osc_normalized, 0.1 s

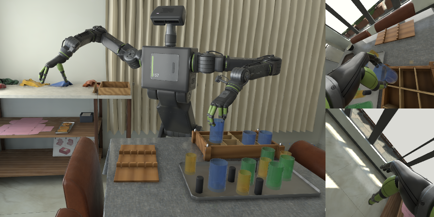R 354 -524 1008, 0 0 -100, 78 -63 0, 96, tips 15 -12 123, 21 106 124, 4 106 125, -13 107 122, -28 104 102. L 343 348 907, 0 0 -100, -87 49 0, 52, tips 15 -12 125, 24 -79 125, 6 -79 125, -10 -42 56, -22 -41 51. Base. Camera 1437 520 1219, -91 -35 -24, -37 93 4

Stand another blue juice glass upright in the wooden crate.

[0.000, 0.000, 0.000, 0.000, 0.000, 0.000, -1.00, 0.000, 0.000, 0.000, 0.000, 0.000, 0.000, 0.000, 0.000, 0.000, 0.000, 0.000, 0.000, 0.000, 0.000, 0.000, -0.001, -0.001, -0.051, 0.000, 0.000, 0.000, 0.22, 0.000, 0.000, 0.000, 0.000, 0.000, 0.000, 0.000, 0.000, 0.000, 0.000, 0.000, 0.000, 0.000, 0.000, 0.000, 0.000, 0.000, 0.000]
